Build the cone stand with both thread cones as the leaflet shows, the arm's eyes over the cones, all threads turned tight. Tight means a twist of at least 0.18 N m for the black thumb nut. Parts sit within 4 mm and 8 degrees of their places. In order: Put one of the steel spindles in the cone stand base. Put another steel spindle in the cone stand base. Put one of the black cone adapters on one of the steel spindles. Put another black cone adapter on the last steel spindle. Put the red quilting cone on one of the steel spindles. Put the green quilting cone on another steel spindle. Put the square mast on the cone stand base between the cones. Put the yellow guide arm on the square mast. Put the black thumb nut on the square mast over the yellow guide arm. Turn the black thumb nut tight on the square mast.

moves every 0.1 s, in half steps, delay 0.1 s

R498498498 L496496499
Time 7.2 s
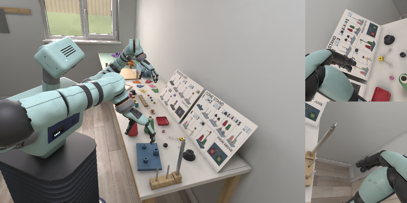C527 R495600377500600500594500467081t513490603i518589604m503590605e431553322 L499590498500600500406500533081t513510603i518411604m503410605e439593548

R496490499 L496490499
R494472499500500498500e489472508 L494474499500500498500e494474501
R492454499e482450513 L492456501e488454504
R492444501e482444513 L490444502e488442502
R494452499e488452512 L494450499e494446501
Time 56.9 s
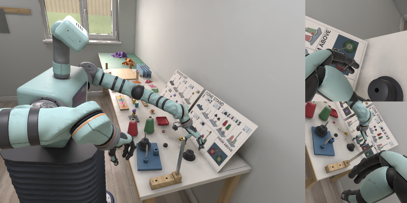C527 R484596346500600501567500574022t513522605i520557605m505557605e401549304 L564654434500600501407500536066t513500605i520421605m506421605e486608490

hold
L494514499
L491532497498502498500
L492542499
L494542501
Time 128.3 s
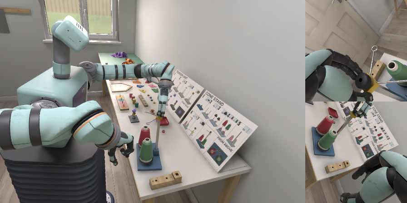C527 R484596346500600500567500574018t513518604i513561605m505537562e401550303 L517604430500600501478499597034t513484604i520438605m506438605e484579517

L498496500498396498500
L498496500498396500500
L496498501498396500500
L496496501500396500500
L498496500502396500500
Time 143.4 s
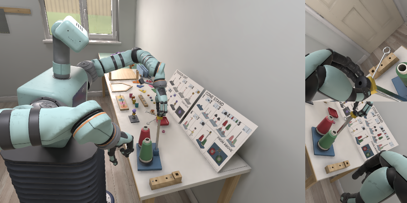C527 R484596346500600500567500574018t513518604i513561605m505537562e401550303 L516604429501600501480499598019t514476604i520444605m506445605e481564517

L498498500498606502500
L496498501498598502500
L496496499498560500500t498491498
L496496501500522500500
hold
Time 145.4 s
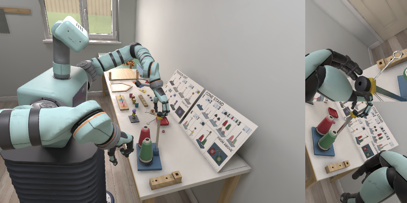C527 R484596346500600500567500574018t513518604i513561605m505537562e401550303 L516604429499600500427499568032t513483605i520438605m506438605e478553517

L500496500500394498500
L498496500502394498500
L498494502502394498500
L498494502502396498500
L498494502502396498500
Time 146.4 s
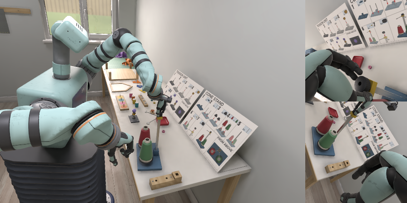C527 R484596346500600500567500574018t513518604i513561605m505537562e402550303 L516604429500600499464499407033t513483605i520438605m506438605e467530464

hold
hold
hold
hold
Lt500494500i500505500m500506500
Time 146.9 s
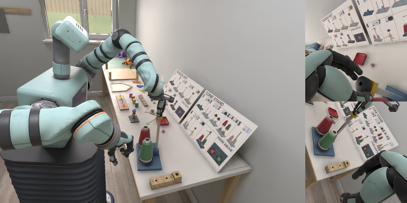C527 R484596346500600500567500574018t513518604i513561605m505537562e402550303 L516604429500600500467500406033t513483605i520438605m506438605e466530461

hold
Lt500494500i500505500m500506500
L498498502500502498500t500497499i500501499m500502499
L498498502500506498500t500493498i500503499m500503498
L496496503500514500500t500490497i499504499m500504498
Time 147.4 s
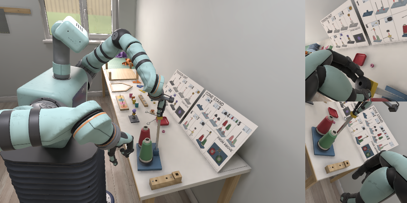C527 R484596346500600500567500574018t513518604i513561605m505537562e402550303 L516604429501600500465500406021t513478604i520443605m506444605e466530461

L496496503500548500500t500491498
L498498502500586500500
L497496505500602500500i500504499m499505499
L497496505500604500500t500492498i500505499
L498498502500604500500t500491498
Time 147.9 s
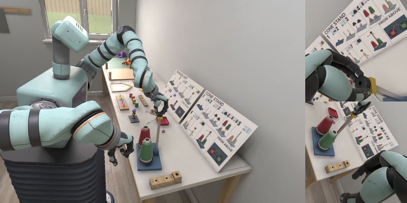C527 R484596346500600500567500574018t513518604i513561605m505537562e402550303 L516604429500600500410501456020t514476604i520444605m505444605e470529483

L498498500498606500500t499491498i499505499m500505498
L498498500498606500500
L496498503500604500500
L497498505500604500500
L499498504498606502500
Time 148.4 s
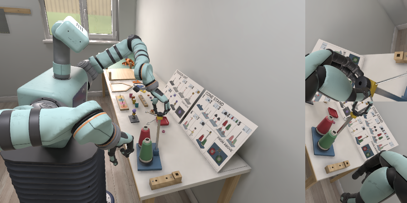C527 R484596346500600501567500574018t513518604i513561605m505537562e401550303 L516604429501600501415500553019t514476604i520444605m505445605e476546512

L501498504498606502500
L500498502498604500500
L500498502498604500500
L498498500498606502500
L498498500500606502500
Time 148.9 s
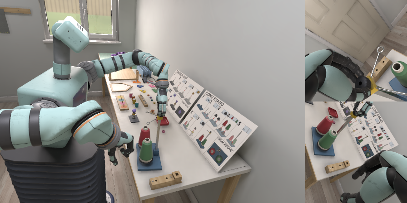C527 R484596346500600500567500574018t513518604i513561605m505537562e401550303 L516604429501600501489499599019t514476604i520444605m505445605e481563517

L496498501498598502500
L496498499498562502500t498490497
hold
hold
hold
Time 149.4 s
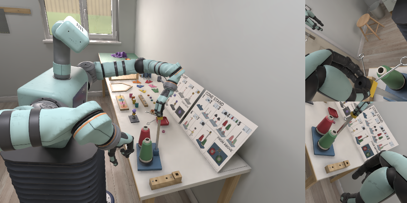C527 R484596346500600500567500574018t513518604i513561605m505537562e401550303 L516604429500600500546500589019t513476604i520444605m505445605e487572506

L496496503
hold
hold
hold
hold
Lt499495499i500502499m500503499
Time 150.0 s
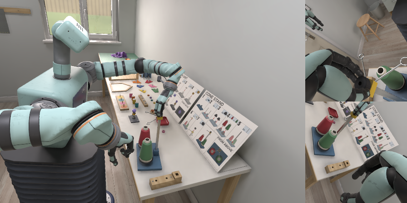C527 R484596346500600500567500574018t513518604i513561605m505537562e401550303 L516604429500600500545500589019t513476604i520444605m505444605e487572506

L496496503500498500500t501500500i500501500m500501500
L496496503500492500500t500501500i500499500m500499500
L498496502500482500500t500501500i500498500m500498500
L498496502500448498500t500502500i500497500m500497500
L497496505500414498500t500502500i500497500m500497500e473466557
L497496505498400500500t500504500i500496500m500496500
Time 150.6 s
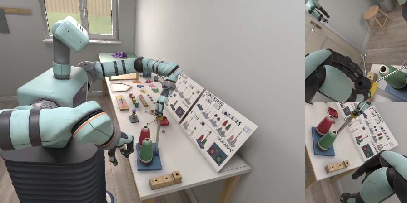C527 R484596346500600501567500574018t513518604i513561605m505537562e401550303 L516604429500600501517499599025t513479604i520441605m505442605e484568514

L496496503498396500500t500504500i500498500
L496498501498396498500
L498496500498396498500i500499500
L498496500498396500500
L498496500500394500500m501500500
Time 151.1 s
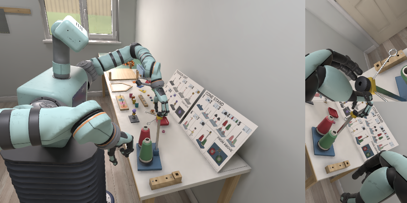C527 R484596346500600500567500574018t513518604i513561605m505537562e402550303 L516604429499600500427499568032t513483604i520438605m505438605e476547514

L498496502500394498500
L498496502502394498500
L498496502502394498500
L498494502502396498500e469446375
L498494502502396498500
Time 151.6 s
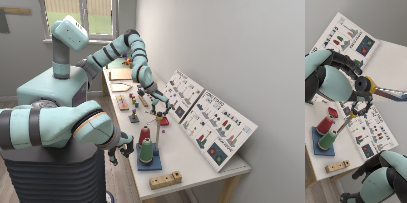C527 R484596346500600500567500574018t513518604i513561605m505537562e402550303 L516604429499600499403499474032t513483604i520438605m506438605e471529486

L498494502502394500500
L497496505502394500500
L496496503502402500500
L498496500502440500500
L498496500
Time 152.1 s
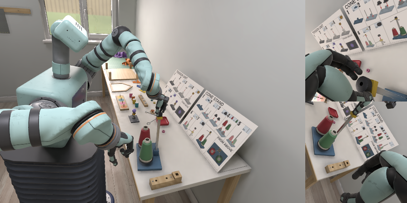C527 R484596346500600500567500574018t513518604i513561605m505537562e402550303 L516604429500600499464499407032t513483604i520438605m506438605e465529460

hold
hold
hold
hold
hold
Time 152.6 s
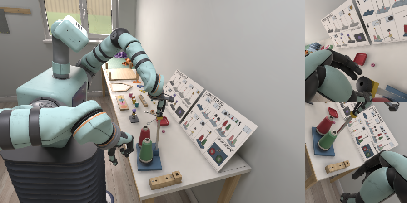C527 R484596346500600500567500574018t513518604i513561605m505537562e402550303 L516604429500600500467500406032t513483604i520438605m506438605e465529460

L498498502
hold
hold
Lt500497500i500502500m500503500
L498498502t500495500i500504500m500505500
Li500504500m500505500
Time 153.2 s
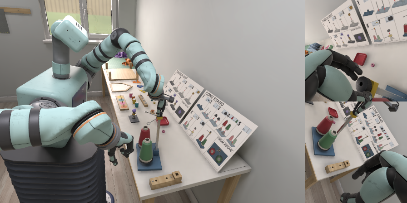C527 R484596346500600500567500574018t513518604i513561605m505537562e402550303 L516604429500600500467500406028t513481604i520440605m506441605e465529460

L498498502500502500500t500496500i500504500m500504500
L496498503500506500500t500499500i500502500m500501500
L496496503500514498500t500497499m500502499
L498496502500548498500t500495499i500501500m500503499
L498498502500584500500t500496499m500502499e517490580
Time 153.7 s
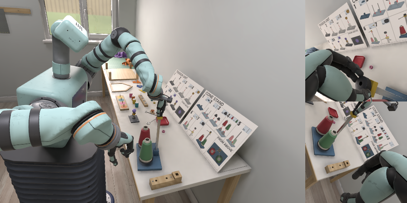C527 R484596346500600501567500574018t513518604i513561605m505537562e402550303 L516604429501600500450501413022t513477604i520443605m506444605e465528464

L497498505500600502500t500496499i500502499m500503499
L497498505498604500500t499495499i500503499
L498498502498606500500t499494499m500503499
L498496500500606500500t499493499i499503500m499504499
L496498503500604500500t499492498i499504499
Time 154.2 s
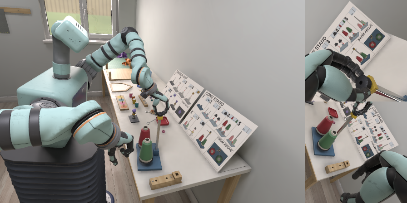C527 R484596346500600500567500574018t513518604i513561605m505537562e402550303 L516604429500600501400500496020t514476604i520443605m505444605e473533495

L496498503498604500500t499492498i499505499m500505499
L499498504498604500500
L499498504498604500500t499491498i500506499m500506498
L499498504500606502500
L500498502500606502500
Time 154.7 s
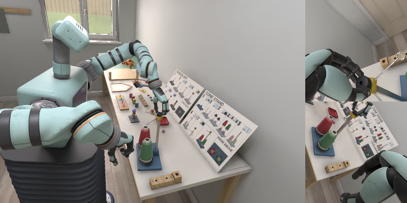C527 R484596346500600500567500574018t513518604i513561605m505537562e401550303 L516604429501600501435499576019t514476604i520444605m505445605e477549515

L500498500498604502500
L500498500498606502500t499492498i499503499m500504499
L498498500498606502500t499493498m500503499
L496498501498598502500t499494498
L496498501498560502500i500503499
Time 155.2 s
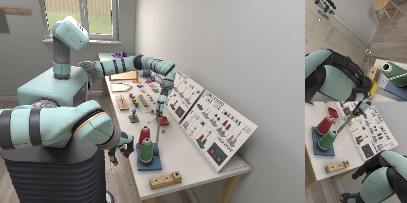C527 R484596346500600500567500574018t513518604i513561605m505537562e401550303 L516604429501600500537499593020t513477604i520444605m505445605e486570509

L496498501498522502500t499492498
hold
Lt499493499
hold
hold
